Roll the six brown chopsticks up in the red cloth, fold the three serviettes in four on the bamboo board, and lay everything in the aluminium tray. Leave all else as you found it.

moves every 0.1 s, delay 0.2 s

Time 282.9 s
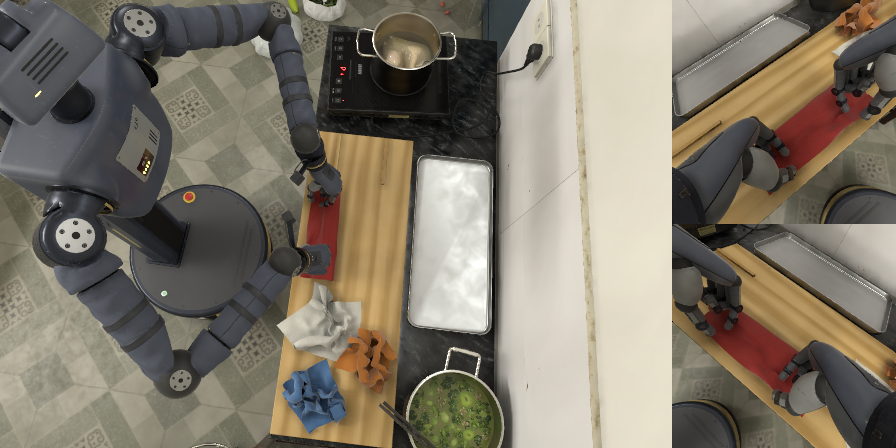C572 R484804331470592525595527513007t515531625i515562625m507543574r490540566l479539560e423747253 L489803367466592481409473533006t515469624i516438625m507456574r490460566l478461559e462739461

R498505500 L497505500
R496503500 L495503501
R494501500 L493501501
R493500501 L492500501
R493500501 L491500501
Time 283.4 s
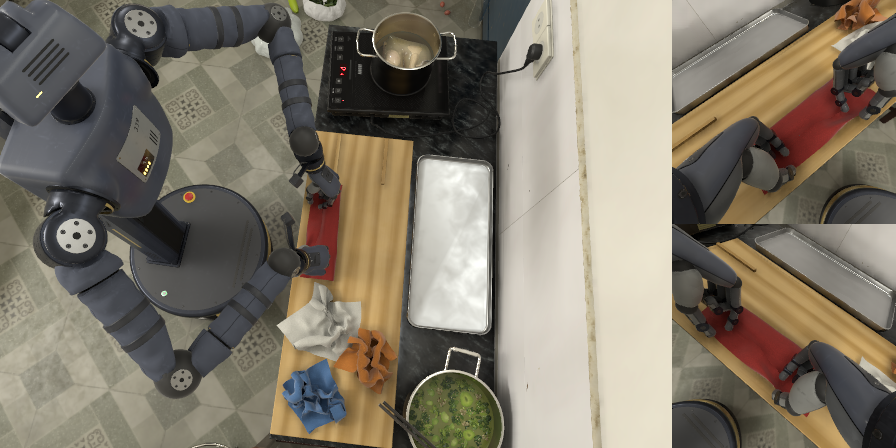C572 R483807331470592525595527513007t515531625i515562625m507543574r490540566l479539560e423747253 L488807367466592481409473533006t515469624i516438625m507456574r490460566l478461559e462740461

R493500501 L491500501
R493500501 L492500501
R493500501 L492500501
R493500501 L491501501
R493500500 L491501501
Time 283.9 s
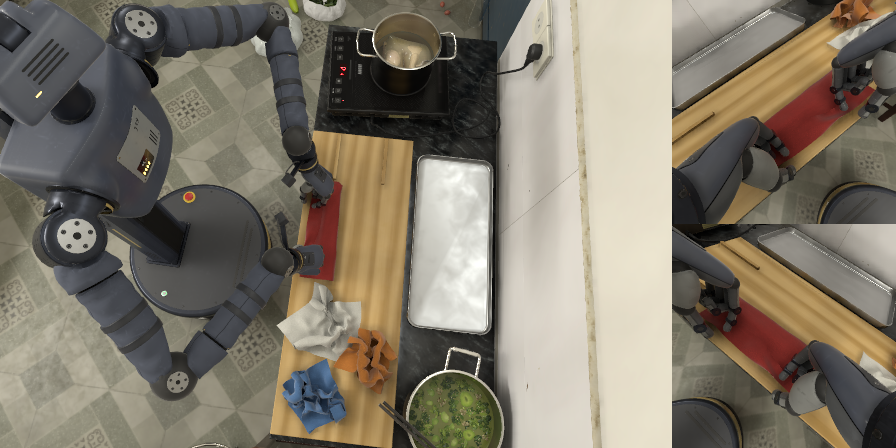C572 R479807332470592525595527513007t515531625i515562625m507543574r490540566l479539560e421747252 L484807368466592481409473533006t515469624i516438625m507456574r490460566l478461559e460741463

R493500500 L492500501
R493500501 L492499501
R493500501 L491500501
R493500501 L491500501
R493500501 L492500501
